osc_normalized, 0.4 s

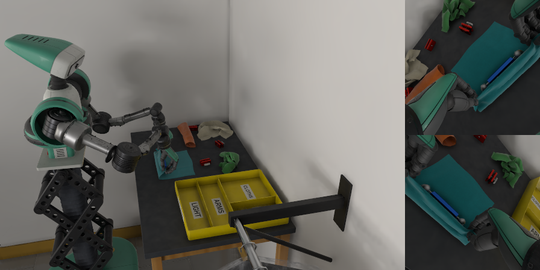R 425 -30 44, -44 -7 -90, 88 15 -44, 0, tips 17 43 122, 21 58 125, 4 56 124, -12 53 121, -28 55 109. L 426 174 49, -44 6 -90, -88 14 45, 0, tips 14 -40 126, 20 -52 126, 3 -50 127, -13 -47 122, -27 -49 109. Base. Camera 329 -1633 1069, 16 87 -47, 98 -19 -3

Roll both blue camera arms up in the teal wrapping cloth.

[0.033, 0.000, -0.001, -0.011, 0.042, 0.001, 1.00, 0.000, 0.000, 0.000, 0.000, 0.000, 0.000, 0.000, 0.000, 0.000, 0.000, 0.000, 0.000, 0.000, 0.000, 0.000, 0.032, 0.002, -0.003, 0.008, 0.043, -0.002, 1.00, 0.000, 0.000, 0.000, 0.000, 0.000, 0.000, 0.000, 0.000, 0.000, 0.000, 0.000, 0.000, 0.000, 0.000, 0.000, 0.000, 0.000, 0.000]
